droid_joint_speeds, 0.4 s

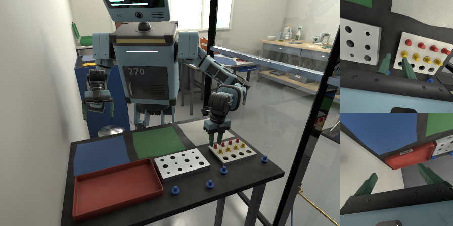R joints 30 13 -22 137 14 -104 14, 433 -141 201, 63 22 -75, -34 94 -1, 110. L joints 37 58 -26 106 61 -98 58, 408 408 86, 0 1 -100, -50 87 1, 31. Torso joints 488. Base. Camera 1194 330 629, -88 -15 -45, -16 99 -2

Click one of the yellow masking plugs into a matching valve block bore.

[0.00, 0.00, 0.00, 0.00, 0.00, 0.00, 0.00, 0.00, -0.21, 0.18, 0.12, -0.03, 0.09, 0.18, -0.14, 0.72, 0.000, 0.000, 0.000, 0.000]
